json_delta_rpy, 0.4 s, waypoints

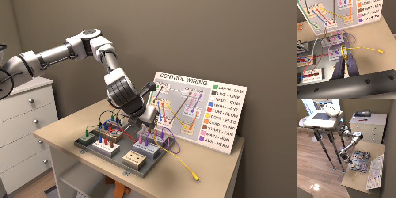R 524 -419 195, 64 -1 -77, 0 -100 1, 11. Base. Camera -19 -752 560, 78 49 -39, 53 -85 1

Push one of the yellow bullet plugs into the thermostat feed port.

{"arm": {"position": {"x": -12.1, "y": 56.7, "z": -59.9}, "rotation": {"roll": 0.3, "pitch": 0.3, "yaw": 0.2}, "grip": 0.00}, "base": {"forward": -0.1, "left": 0.0, "turn_left": 0.0}}
